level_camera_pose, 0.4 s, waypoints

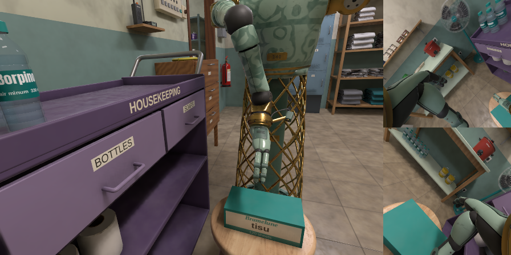R 169 287 464, -1 100 0, -36 0 -93, 81, tips 13 -31 89, 18 110 90, 3 111 91. L 245 -156 443, 0 100 0, 36 0 93, 81, tips 13 10 103, 18 -89 104, 3 -89 105. Camera 914, -2 32 95, 100 6 0
R542572366499600500464500407081t500500500i500500500m500500500 L561461361500600500536500593081t500500500i500500500m500500500

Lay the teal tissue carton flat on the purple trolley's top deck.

R546577366500600500460500408081t499501501
